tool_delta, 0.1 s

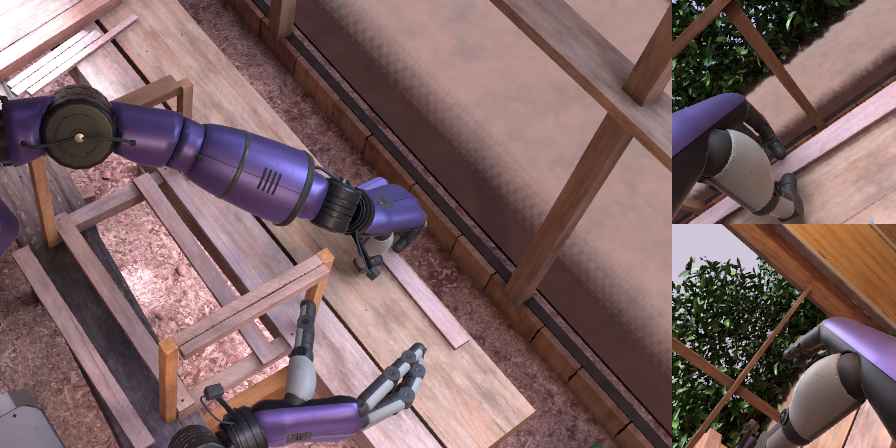R 231 1388 706, 39 1 92, 92 -4 -39, 168, tips 26 -19 216, 37 182 218, 7 183 219, -22 184 213, -49 181 180. L 331 1640 1027, 6 100 4, -80 7 -60, 15, tips 29 -52 196, 30 -109 198, 11 -79 110, -17 -74 98, -38 -73 89. Camera 1644, 11 83 55, 99 -13 0

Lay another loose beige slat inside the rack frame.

R500500500500500500500t500500500 L501499494500500500485t501486496i502514494m500501500r500500500l501500501
